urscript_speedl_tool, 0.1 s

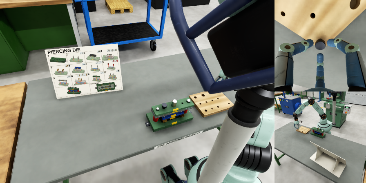R 564 692 714, 0 100 1, -48 -1 88, 38, tips 0 -27 146, 24 13 147, -23 13 146. Base. Camera 759, 2 73 69, 100 -3 0

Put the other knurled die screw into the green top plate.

speedl(in_tool([-0.001, 0.000, 0.043, 0.00, 0.00, -0.04]), a=5)
rq_move(198)
set_thumb([0.000, 0.018, -0.001])
set_index([-0.013, -0.008, -0.002])
set_middle([0.017, -0.002, -0.006])
set_base([0.000, 0.000, 0.00])
